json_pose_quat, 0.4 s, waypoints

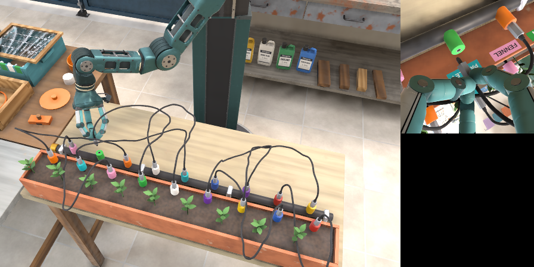R 419 -427 117, 73 18 -66, 52 47 71, 0, tips 0 2 143, 10 6 151, -10 6 151. Base. Camera 1106 -78 982, -63 0 -78, 0 100 0
{"arm": {"position": [0.419, -0.427, 0.117], "rotation": [0.306, 0.433, 0.801, 0.279], "gripper": 0.000, "thumb": [0.000, 0.002, 0.143], "index": [0.010, 0.006, 0.151], "middle": [-0.010, 0.006, 0.151]}, "base": [0.000, 0.000, 0.000]}

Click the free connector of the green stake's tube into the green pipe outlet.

{"arm": {"position": [0.436, -0.423, 0.113], "rotation": [0.306, 0.434, 0.800, 0.278], "gripper": 0.050, "thumb": [0.000, 0.024, 0.123], "index": [-0.033, -0.019, 0.099], "middle": [0.033, -0.019, 0.098]}}
